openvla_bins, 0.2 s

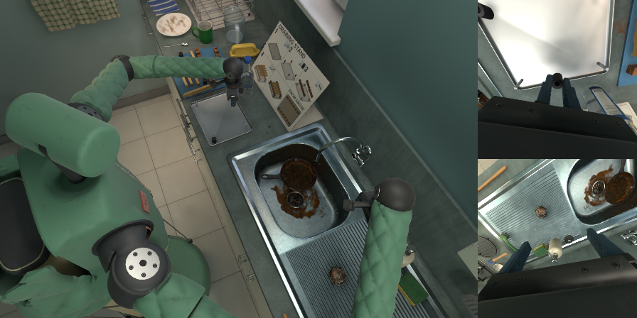R 364 189 950, -1 49 87, -16 -86 48, 110. L -25 -264 1498, 0 49 87, 3 -87 49, 20. Base. Camera 2140, 0 -49 -87

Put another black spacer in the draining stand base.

128 128 128 128 128 128 255 151 155 114 128 128 128 0 128 128 128
